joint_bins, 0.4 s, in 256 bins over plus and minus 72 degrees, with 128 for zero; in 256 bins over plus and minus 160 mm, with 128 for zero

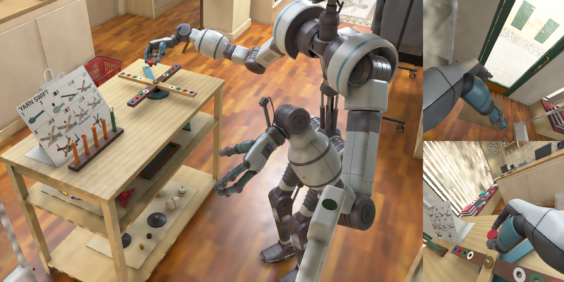R joints -2 45 50 75 89 -62 9, 481 -838 162, 58 60 -55, 73 -69 3, 15, tips 22 33 153, 23 82 155, 9 56 79. L joints 28 31 6 136 18 -97 95, 619 341 382, 70 -44 -57, -47 -87 10, 119, tips 21 14 152, 30 -130 154, 6 -130 154. Torso joints 561. Base. Camera 1029 1157 1182, -33 -72 -61, -91 41 1

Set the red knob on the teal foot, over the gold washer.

130 124 124 127 136 119 116 0 128 128 128 128 128 128 128 128 128 128 128 128 128 128 128 128 255 128 128 128 128 128 128 128 128 128 128 128 128 128
